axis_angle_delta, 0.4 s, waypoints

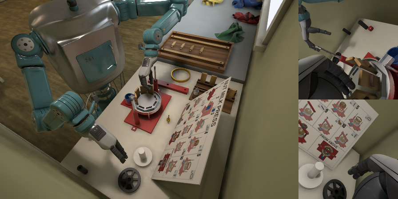R 587 -218 934, 0 0 -100, 98 17 0, 96, tips 15 -12 123, 21 105 125, 4 106 125. L 436 103 921, 21 6 -98, -33 94 -2, 19, tips 15 -29 124, 21 -64 126, 4 -64 126. Base. Camera 862 -243 1482, -49 39 -78, 68 73 -6

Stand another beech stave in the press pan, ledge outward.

right position: 0.0 0.0 -0.1; gripper: 9.6; thumb: 0.0 0.0 0.0; index: 0.0 0.1 -0.1; middle: 0.0 0.0 0.0
left position: 0.9 1.7 9.1; rotation: -0.09 0.12 0.99 9.0; gripper: 2.0; thumb: 0.0 0.0 0.0; index: 0.0 -0.1 0.0; middle: 0.0 0.0 0.0
base: 0.0 0.0 0.0
